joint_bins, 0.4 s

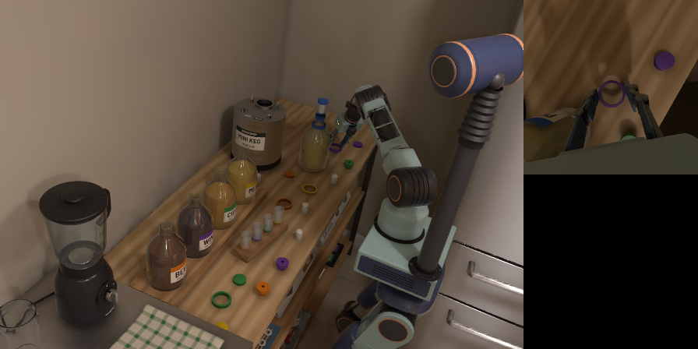R joints 47 72 -27 55 49 40 -41, 448 -645 50, 30 -28 -91, -70 -72 -1, 56. Torso joints 404. Base. Camera -106 1317 1219, 34 -75 -56, -88 -47 9

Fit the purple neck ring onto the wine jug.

126 72 141 214 136 110 65 100 128 128 128 128
